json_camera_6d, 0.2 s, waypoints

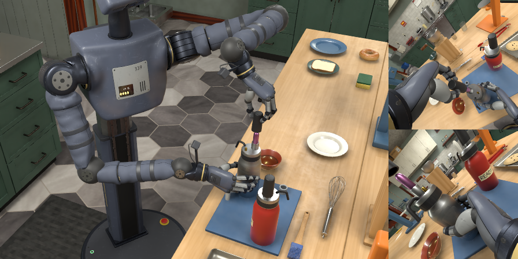R 178 141 1507, 85 -14 51, 51 50 -70, 72, tips 15 6 125, 20 95 127, 4 91 125, -13 90 122, -28 92 108. L 197 -41 1385, 0 81 59, -88 -28 38, 21, tips 15 -28 124, 23 -64 125, 6 -64 125, -10 -43 56, -22 -42 51. Base. Camera 1106, 1 -81 -59
{"right": {"position": [0.178, 0.141, 1.507], "rotation": [0.156, -0.851, -0.501, 0.506, 0.504, -0.700], "gripper": 0.072, "thumb": [0.015, 0.006, 0.125], "index": [0.020, 0.095, 0.127], "middle": [0.004, 0.091, 0.125], "ring": [-0.013, 0.090, 0.122], "little": [-0.028, 0.092, 0.108]}, "left": {"position": [0.197, -0.041, 1.385], "rotation": [-0.474, 0.515, -0.715, -0.881, -0.280, 0.382], "gripper": 0.021, "thumb": [0.015, -0.028, 0.124], "index": [0.023, -0.064, 0.125], "middle": [0.006, -0.064, 0.125], "ring": [-0.010, -0.043, 0.056], "little": [-0.022, -0.042, 0.051]}, "base": [0.000, 0.000, 0.000]}

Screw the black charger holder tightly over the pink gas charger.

{"right": {"position": [0.178, 0.140, 1.507], "rotation": [0.157, -0.851, -0.501, 0.506, 0.505, -0.699], "gripper": 0.057, "thumb": [0.017, 0.042, 0.119], "index": [0.020, 0.086, 0.128], "middle": [0.004, 0.077, 0.123], "ring": [-0.012, 0.085, 0.122], "little": [-0.028, 0.093, 0.108]}, "left": {"position": [0.197, -0.040, 1.385], "rotation": [-0.476, 0.515, -0.713, -0.879, -0.284, 0.382], "gripper": 0.006, "thumb": [0.016, -0.042, 0.120], "index": [0.022, -0.058, 0.123], "middle": [0.006, -0.055, 0.121], "ring": [-0.010, -0.043, 0.056], "little": [-0.021, -0.042, 0.051]}, "base": [0.000, 0.000, 0.000]}
